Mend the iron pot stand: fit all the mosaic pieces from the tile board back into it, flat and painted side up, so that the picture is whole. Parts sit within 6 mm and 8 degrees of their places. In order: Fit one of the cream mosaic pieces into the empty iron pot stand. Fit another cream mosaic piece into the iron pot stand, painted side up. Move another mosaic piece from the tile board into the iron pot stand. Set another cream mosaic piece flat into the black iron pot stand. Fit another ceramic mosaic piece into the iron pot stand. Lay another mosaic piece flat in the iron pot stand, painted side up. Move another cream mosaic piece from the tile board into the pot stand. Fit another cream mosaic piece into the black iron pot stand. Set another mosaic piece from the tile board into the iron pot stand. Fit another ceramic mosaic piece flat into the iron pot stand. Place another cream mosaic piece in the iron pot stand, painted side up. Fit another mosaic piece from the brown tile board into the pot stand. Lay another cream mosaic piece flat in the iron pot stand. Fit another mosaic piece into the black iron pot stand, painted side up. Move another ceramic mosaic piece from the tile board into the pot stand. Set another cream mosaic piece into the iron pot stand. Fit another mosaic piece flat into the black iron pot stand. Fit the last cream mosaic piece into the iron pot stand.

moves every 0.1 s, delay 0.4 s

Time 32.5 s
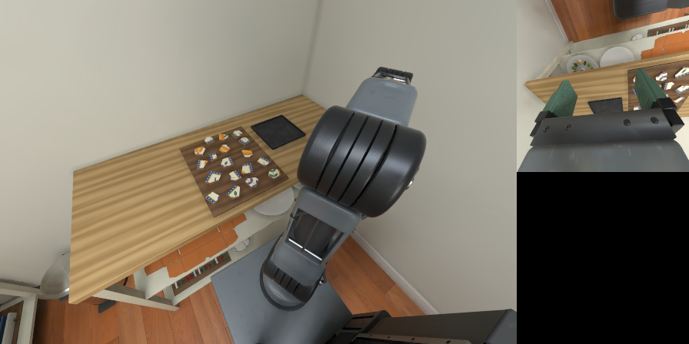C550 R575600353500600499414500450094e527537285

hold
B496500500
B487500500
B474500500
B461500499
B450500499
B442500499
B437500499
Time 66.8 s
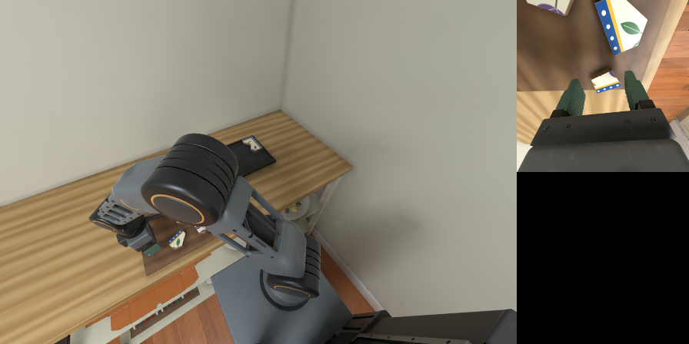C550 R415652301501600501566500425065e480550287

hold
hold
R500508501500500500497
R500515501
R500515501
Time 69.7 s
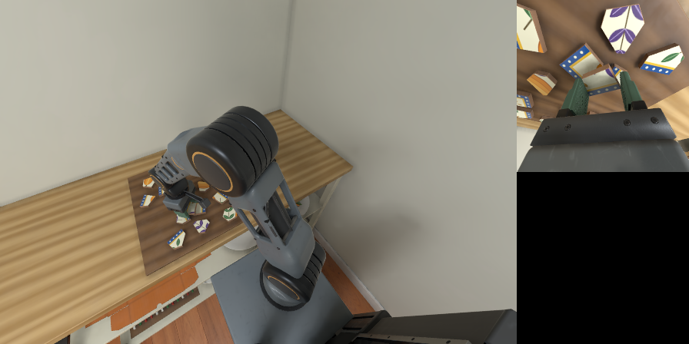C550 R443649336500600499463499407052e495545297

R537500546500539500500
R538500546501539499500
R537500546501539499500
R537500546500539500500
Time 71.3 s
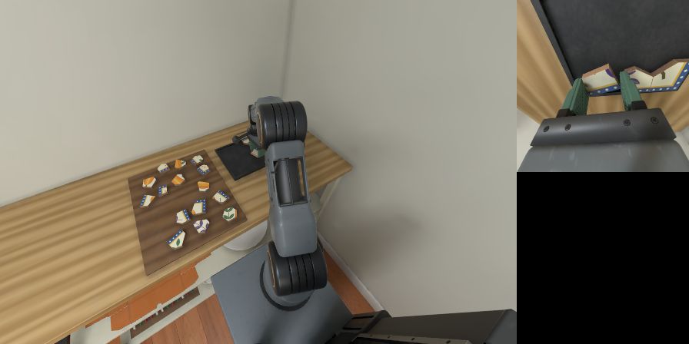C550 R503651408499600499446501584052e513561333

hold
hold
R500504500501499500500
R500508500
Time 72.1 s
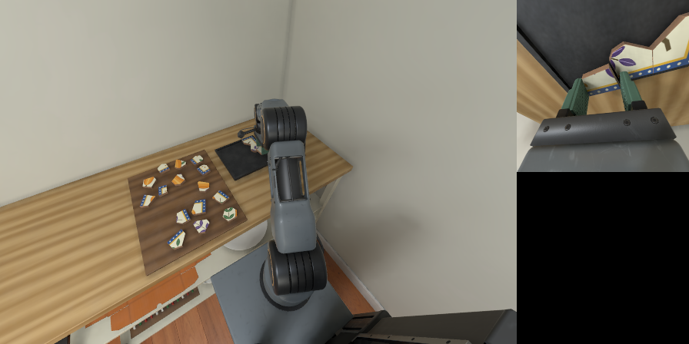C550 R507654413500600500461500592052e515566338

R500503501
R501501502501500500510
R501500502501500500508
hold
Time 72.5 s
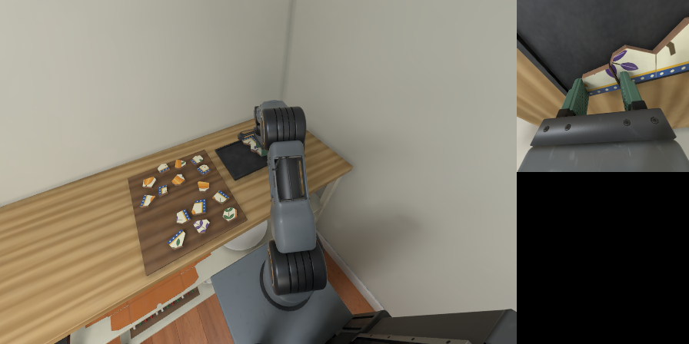C550 R507656413500600500461500592052e515567339

hold
hold
hold
hold
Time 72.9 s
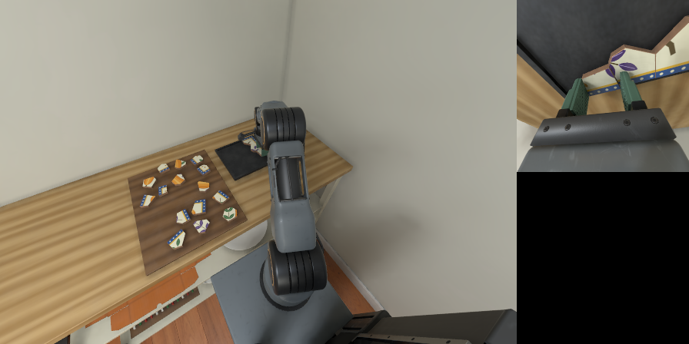C550 R507657414500600501461499592052e515567339

hold
R500494499
R499489499500500500504
R494487497500499500500
R486488494499497500500
R472491488499495500500
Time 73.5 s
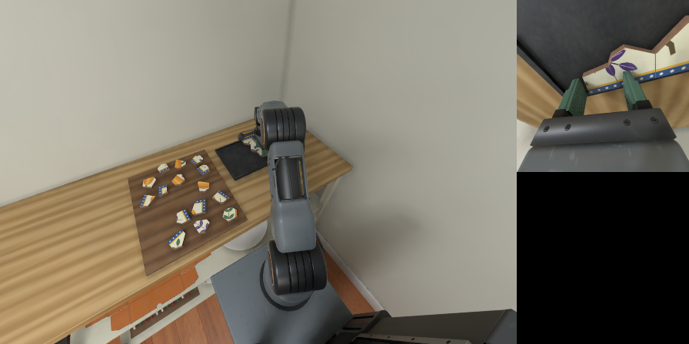C550 R507656414500600501461499592060e515567339

R460494483500493500500
R452497479500492500500
R449499478500491500500
R448500478500491500500
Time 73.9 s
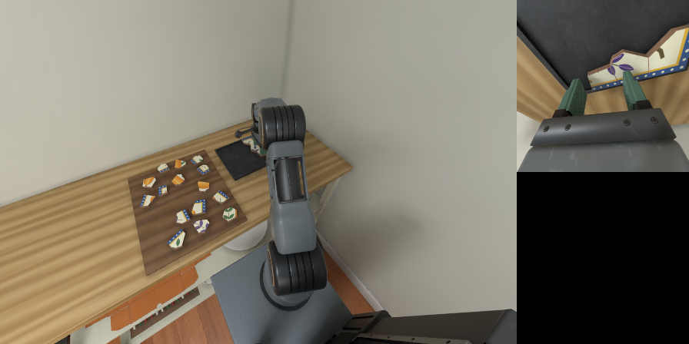C550 R501651411500600500458500591064e513564336

R448500477500491500500
R448500477499492501500
R448500477499491501500
R449501478500491500500
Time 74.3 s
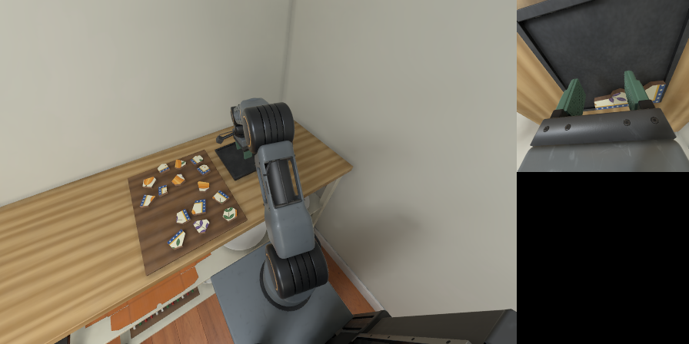C550 R483650403500600500448500585064e506561332

R450501478500491500500
R454503479499492500500
R460505482499494500500
R472505488500496501500
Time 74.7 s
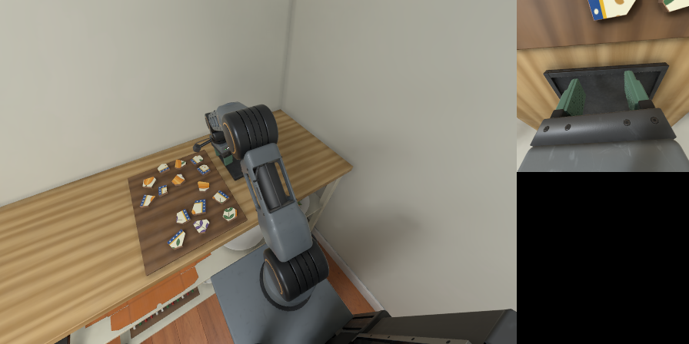C550 R458650392500600500436500577064e494561327

R483504493500497501500
R493502497
R497501499500499500500
hold
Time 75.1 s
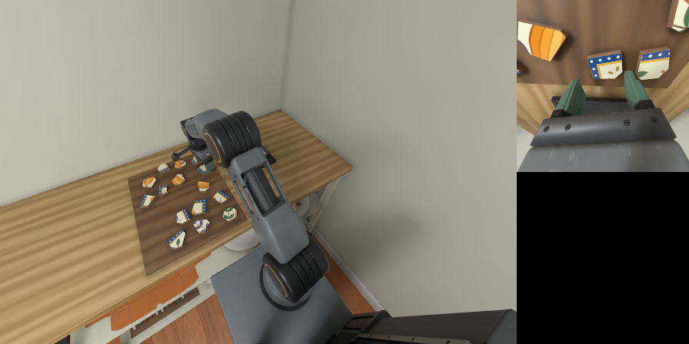C550 R441652385501600500429501571064e487564325

hold
hold
hold
R500508500500500500497
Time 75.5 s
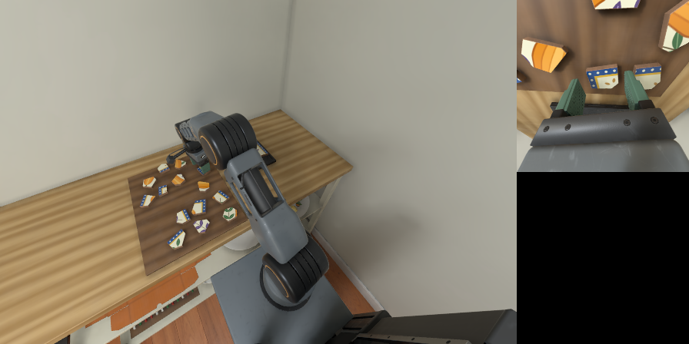C550 R439653384500600500428501569064e485565325

R500516500
R500516500
R500510500
R501504499500501500496
R500502500
R500501500500500500496
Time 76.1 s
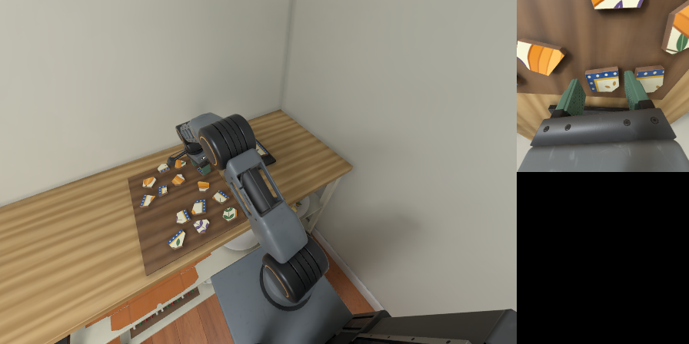C550 R439657384500600500428501569061e484567326

hold
R500500500500500500496
hold
R500499500
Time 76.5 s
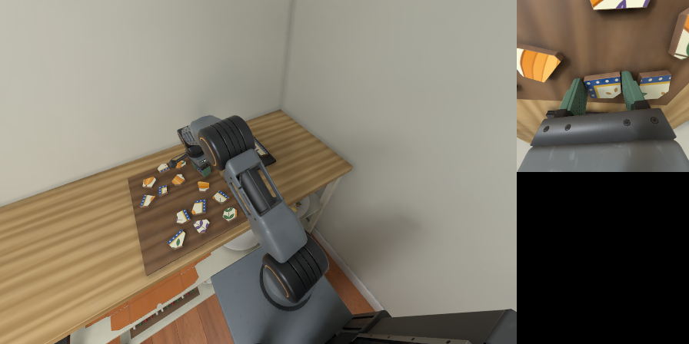C550 R439659384500600500428501570057e484567326

R500493500500500500496
R502487500500499500500
R507482502500496500500
R515481503500492500500
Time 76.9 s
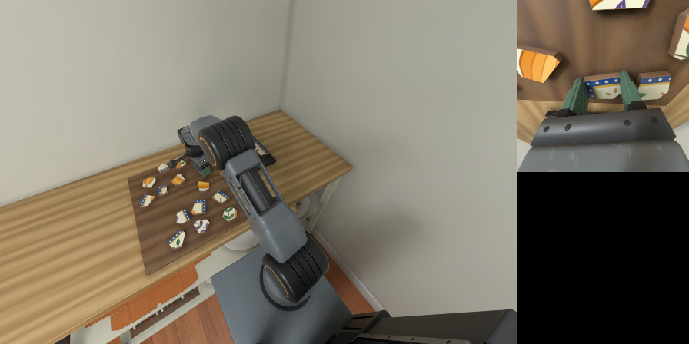C550 R439659384500600500428501570051e484567326

R529485507500485500500
R543490510500478500500
R551496512500473500500
R554498513500471500500
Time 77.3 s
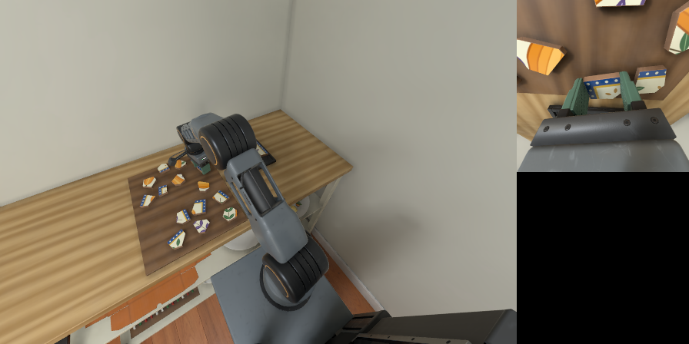C550 R441653385500600500426501567051e487564325

R555500513500470500500
R556500513500470500500
R555500512500471499500
R555500512500471499500
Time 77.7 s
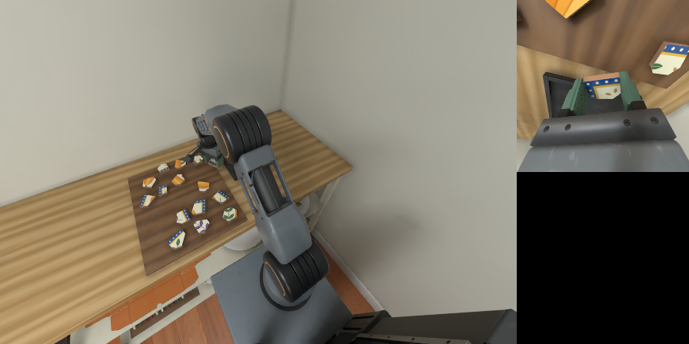C550 R459650389500600500408500539051e497558325

R555501512500470499500
R555501512500470500500
R550504511500473500500
R542507510501477500500
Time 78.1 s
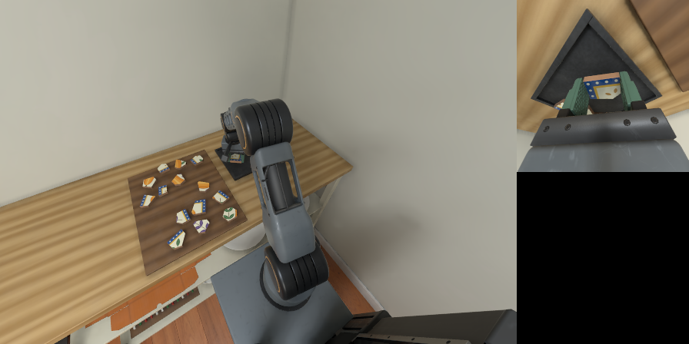C550 R480650393500600499400500502051e505556326

R530507507501483499500
R518505504500490499500
R508503502
R502502501500499500500
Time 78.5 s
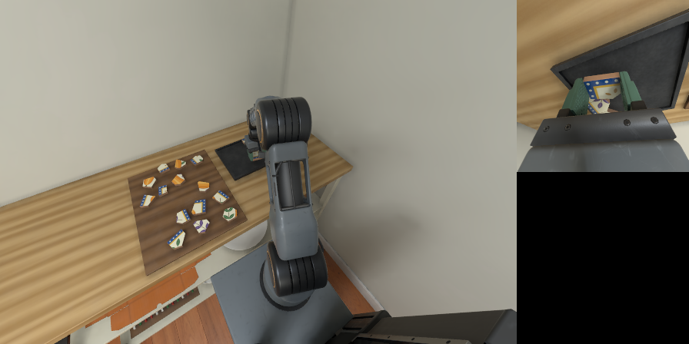C550 R503651398499600499408499461051e514556328

R500500500
hold
R500500500
R500504499
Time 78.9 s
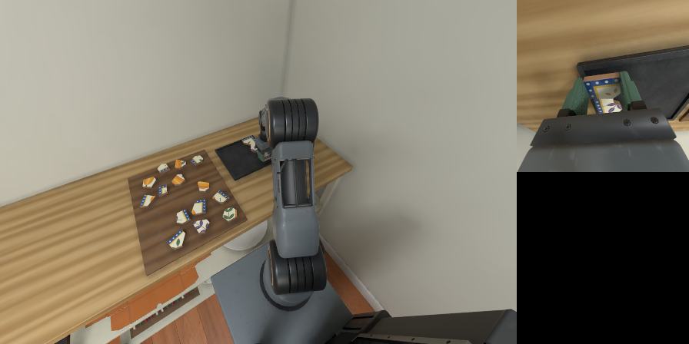C550 R512653400500600499416500446051e518557330

R499507499
R499506500
R499503500
R499504500
R499506500
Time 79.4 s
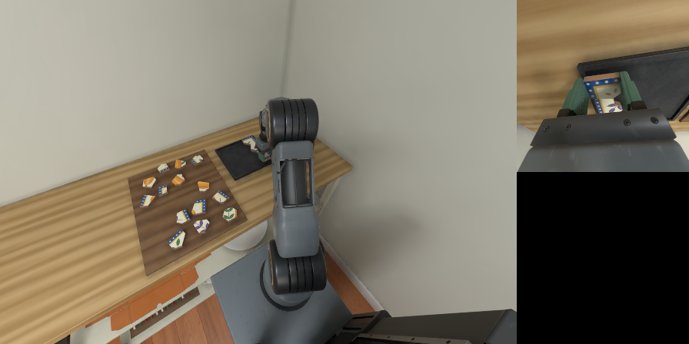C550 R512654400500600499416500446051e518558330

R501506500
R502503499500500499510
R502501499500500500507
R501500500500500500500
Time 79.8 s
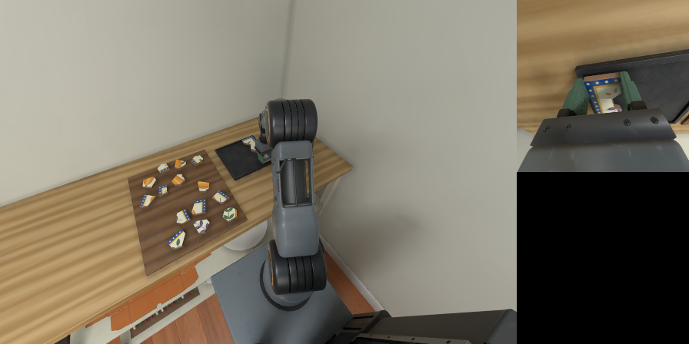C550 R511656400500600499416500446051e517558331

hold
hold
hold
hold
